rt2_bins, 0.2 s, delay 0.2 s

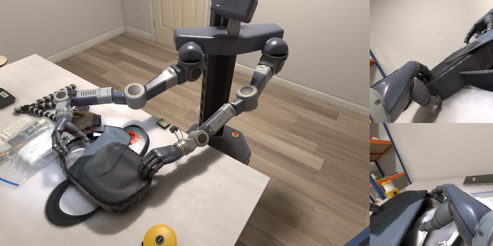R 424 -712 849, 64 60 -48, 76 -58 29, 86, tips 15 -4 124, 24 97 126, 6 97 125, -10 40 66, -22 39 60. L 556 -457 813, 37 -70 -61, -29 54 -79, 47, tips 15 -8 124, 21 -69 125, 4 -70 125, -12 -71 122, -28 -67 109. Camera 1083 -408 1547, -71 13 -69, 16 99 1

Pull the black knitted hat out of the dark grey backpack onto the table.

0 129 128 125 132 131 127 27 128 128 128 128 128 128 128 128 128 128 128 128 128 128 128 128 128 128 128 128 128 181 128 128 128 128 130 129 128 130 128 128 129 128 129 131 128
